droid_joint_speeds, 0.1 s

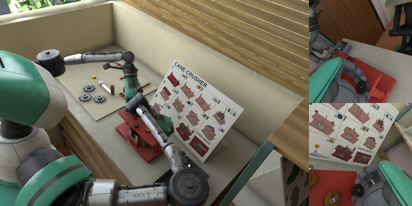R joints 112 51 -93 123 63 -103 108, 493 -176 138, 0 1 -100, 77 -63 0, 22, tips 16 28 124, 24 64 125, 6 65 125, -10 43 56, -22 42 50. L joints 101 27 -82 74 124 -88 -75, 512 29 137, -1 0 -100, 56 83 0, 21, tips 17 -28 124, 24 -64 125, 7 -65 125, -10 -43 55, -22 -41 51. Torso joints 180. Base. Camera 9 -489 846, 59 44 -68, 66 -74 9

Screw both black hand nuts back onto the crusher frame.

[0.00, -0.07, 0.00, -0.04, 0.01, -0.07, 0.08, 0.92, 0.000, 0.000, 0.000, 0.000, 0.000, 0.000, 0.000, 0.000, 0.000, 0.000, 0.000, 0.000, 0.000, 0.000, 0.000, 0.00, -0.03, 0.00, -0.04, 0.00, -0.06, -0.06, 0.94, 0.000, 0.000, 0.000, 0.000, 0.000, 0.000, 0.000, 0.000, 0.000, 0.000, 0.000, 0.000, 0.000, 0.000, 0.000, 0.000, 0.000, 0.000, 0.00]
